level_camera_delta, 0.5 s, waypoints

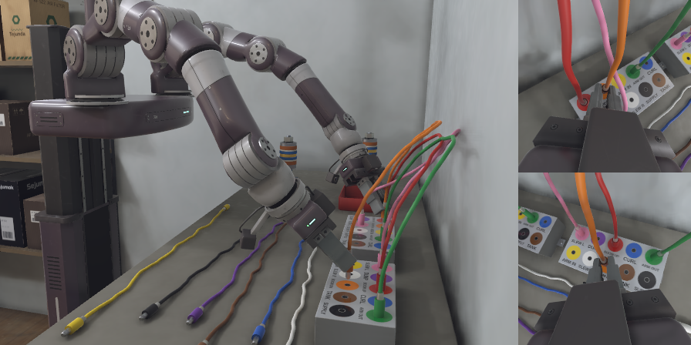R 135 283 703, 66 74 15, 24 -1 -97, 13. L 278 286 1020, 36 75 -56, -85 0 -53, 12. Base. Camera 1257, 0 20 98, 100 0 0

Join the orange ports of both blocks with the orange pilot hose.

R500510496501500500487 L500508500501499500488 B500500500
